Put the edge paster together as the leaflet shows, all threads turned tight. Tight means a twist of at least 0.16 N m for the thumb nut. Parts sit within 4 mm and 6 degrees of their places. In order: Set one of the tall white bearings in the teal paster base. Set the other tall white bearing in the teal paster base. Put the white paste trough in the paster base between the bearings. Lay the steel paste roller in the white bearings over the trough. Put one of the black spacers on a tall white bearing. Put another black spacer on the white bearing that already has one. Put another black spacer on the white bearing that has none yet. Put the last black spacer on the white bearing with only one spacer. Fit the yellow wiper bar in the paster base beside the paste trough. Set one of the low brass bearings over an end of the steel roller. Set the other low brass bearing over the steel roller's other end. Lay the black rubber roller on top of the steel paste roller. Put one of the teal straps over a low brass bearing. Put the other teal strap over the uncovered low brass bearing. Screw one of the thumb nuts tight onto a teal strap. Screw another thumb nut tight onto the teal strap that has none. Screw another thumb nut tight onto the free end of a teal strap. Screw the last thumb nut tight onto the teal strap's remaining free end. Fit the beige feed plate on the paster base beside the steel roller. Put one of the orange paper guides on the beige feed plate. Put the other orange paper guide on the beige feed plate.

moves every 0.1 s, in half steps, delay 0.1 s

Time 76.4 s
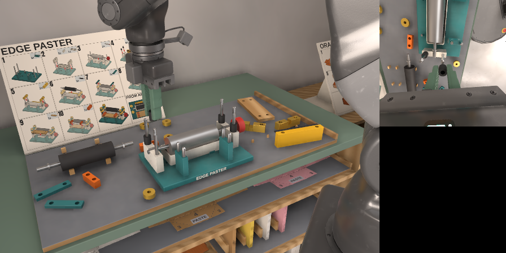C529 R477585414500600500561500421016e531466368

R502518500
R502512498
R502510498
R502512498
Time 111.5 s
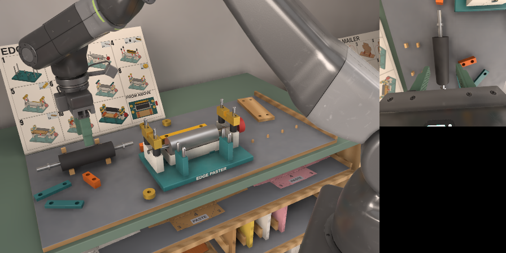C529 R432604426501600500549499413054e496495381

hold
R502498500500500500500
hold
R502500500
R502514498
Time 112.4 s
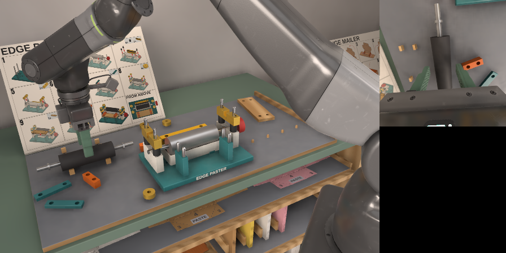C529 R432613427500600500547500412054e493499382

R502528500
R502510500
hold
hold
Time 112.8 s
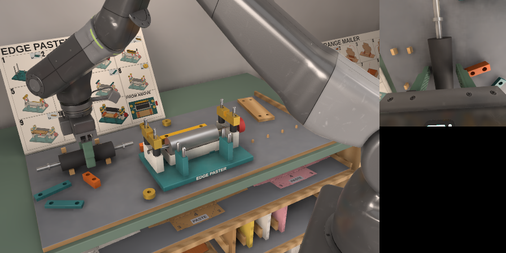C529 R432619427500600500547500412054e490503383

R502498498500500500460
R502498498500500500460
R502498500500500500460
R502498500500500500460
R502500500500500500490
R502500500500500500490
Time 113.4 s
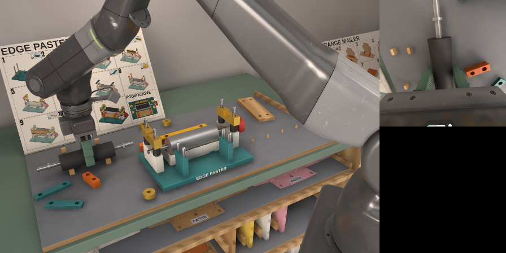C529 R432619427500600500547500412039e490503383

R502500500500500500490
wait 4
R502482500
R504462499
R515428501
R529404502
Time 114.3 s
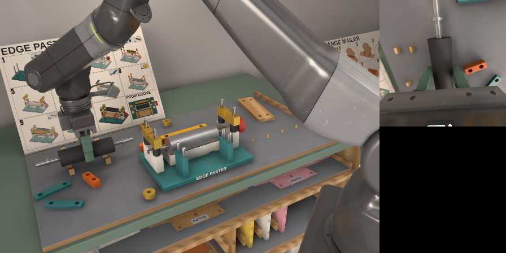C529 R432614427500600500547500412039e491501383

R554396504
R575406506
R592420508
R602432508
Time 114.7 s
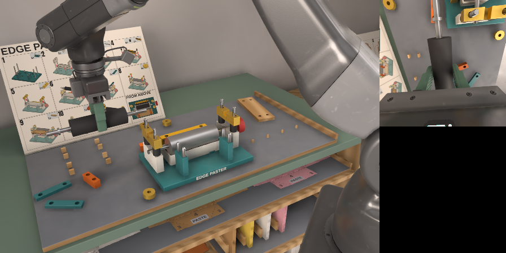C529 R445594428500600500547500412039e504486380

R608444509
R615456510
R619472511
R621488510
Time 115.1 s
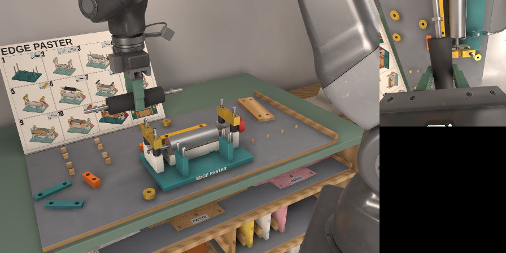C529 R468583430500600500547500412039e522473377

R617510509
R606528507
R579548505
R550560503
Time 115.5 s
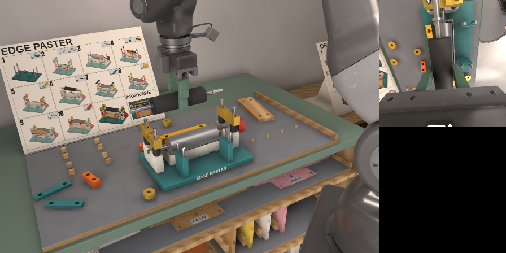C529 R490586432500600500547500412039e534467377

R525552501
R510532500
R502512500
R502502498
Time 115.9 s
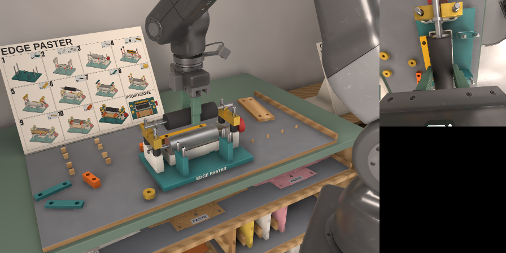C529 R497597433500600500547499412039e532470381

hold
hold
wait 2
R500504498
R500508498
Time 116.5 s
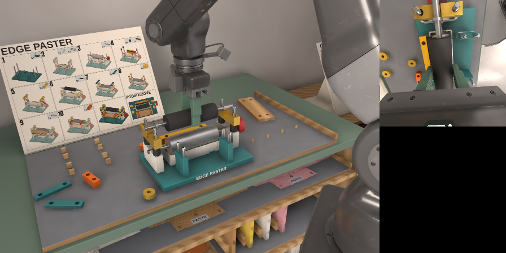C529 R497597433500600500547500412039e532470381

R502512498
R502510498
R502510498
R502510498
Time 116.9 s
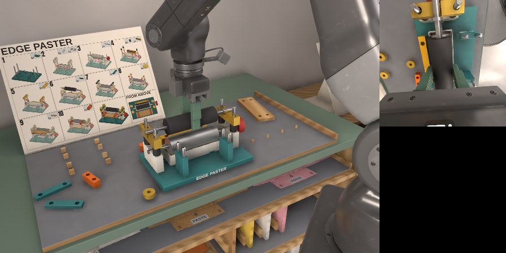C529 R496600433500600500547500412039e530471382

R502510500500500502500
hold
hold
hold
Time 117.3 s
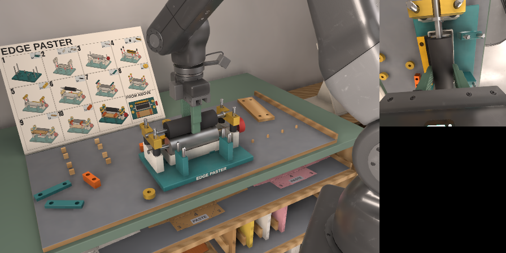C529 R496602433500600500547500412039e529472383

R502498498500500500510
R502498498500500500508
hold
hold
hold
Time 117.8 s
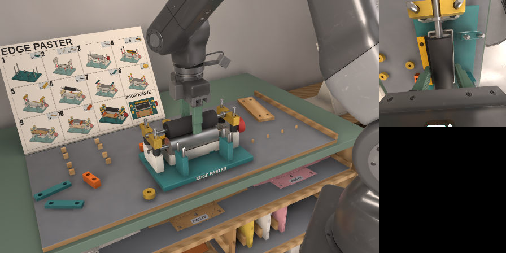C529 R496602433500600500547500412049e529472383

hold
hold
hold
R502484498
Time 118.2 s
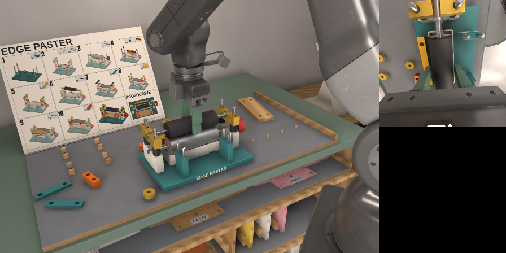C529 R496602433500600500547500412047e529472383

R500464498
R489442494
R475430489500498500485
R446438477500494500500
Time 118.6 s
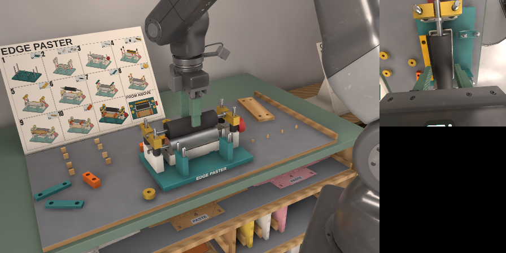C529 R496595432500600500547500412047e532469380

R421458468500492500500
R402482462500492500500
R393500460500492500500
R392516458500490500500
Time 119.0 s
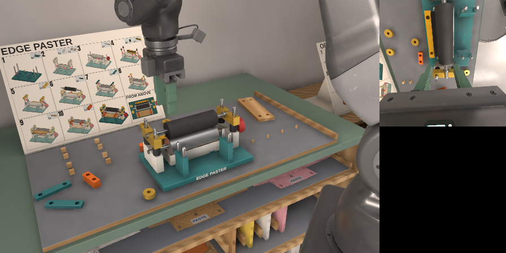C529 R480585426500600500551500414033e530468374

R394526458500490500500
R397534461500490502500
R400540463500492502500
R404548462498492502500
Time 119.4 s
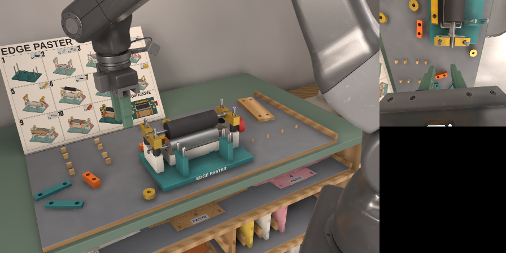C529 R457591418501600501557500418032e515476373

R406554463498492502500
R408560465500492502500
R413562466500492502500
R426556471500492502500
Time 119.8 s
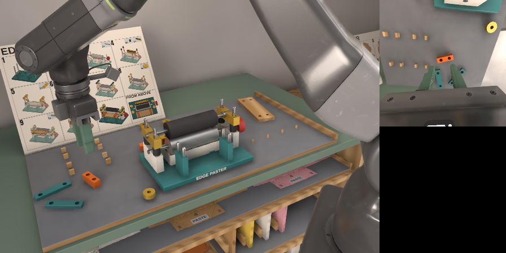C529 R436602410501600500562500421032e499488371

R442548478500494502500
R464536485
R482524494
R493510497
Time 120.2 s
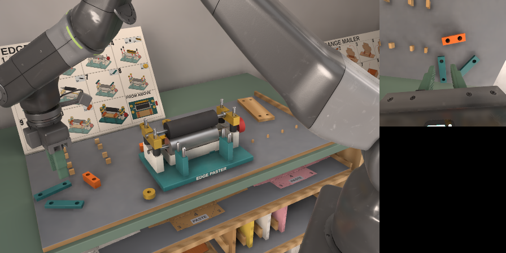C529 R422613405500600501565500424032e488499370

hold
hold
hold
hold
R502516502
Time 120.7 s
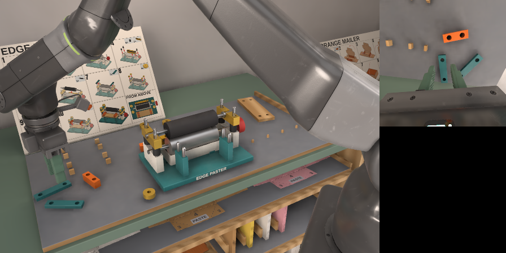C529 R421615404500600501565500424032e487500370

R502532502
R502536500
R502524500
R504512499
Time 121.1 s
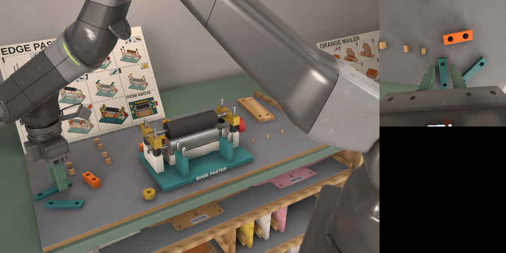C529 R421621404500600500565500424032e485503370

hold
R502498500
R500498500500500500468
hold
R502498500
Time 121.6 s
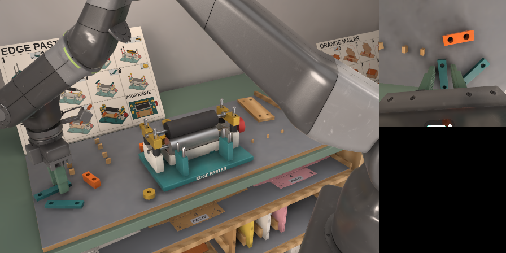C529 R421622404500600501565500424032e485504370

hold
hold
hold
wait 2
R502482500
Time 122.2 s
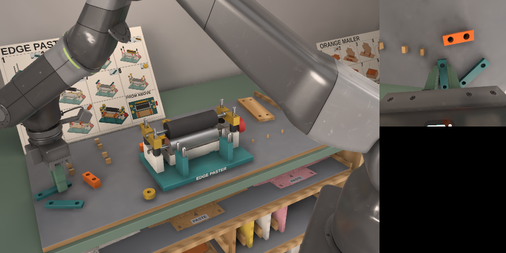C529 R421622404500600501565500424017e485504370

R506462501500498500500
R522436507500484500500
R540418516500470500500
R560408524498456500500
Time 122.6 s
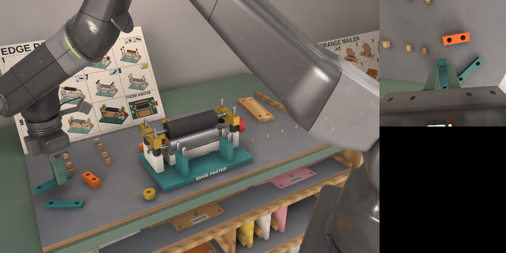C529 R423615405500600501569500427017e488499370

R576412530500444500500
R585420533500436498500
R587430534500434498500
R587444534500434500500
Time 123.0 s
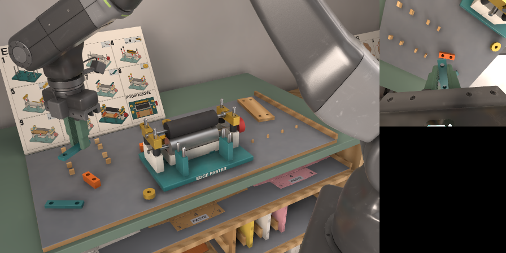C529 R438596411500600500591500459017e503484371

R589458534500432500500
R587472534500432498500
R585484534500434498500
R576494530500442500500
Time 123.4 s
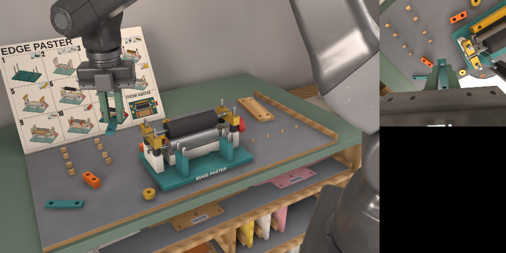C529 R457587418500600500600500509017e517475373

R564500523502452500500
R544508515502466500500
R524512509500480500500
R511508502
